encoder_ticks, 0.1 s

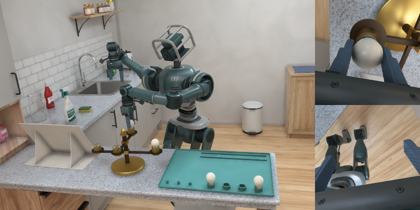R joints 154 55 -115 108 -48 107 -129, 330 -262 437, 0 0 -100, 0 -100 0, 110. L joints 92 12 -83 87 -88 98 -165, 449 -11 220, -1 0 -100, 87 49 -1, 43. Torso joints 428. Base. Camera 1530 1430 920, -64 -70 -32, -72 69 -9
3799,2677,735,3282,1499,3265,585,110,3090,2181,1106,3041,1042,3158,172,43,428,0,0,2048

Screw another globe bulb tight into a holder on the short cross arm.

3799,2677,735,3282,1499,3265,586,110,3091,2180,1106,3039,1042,3158,171,58,428,0,0,2048
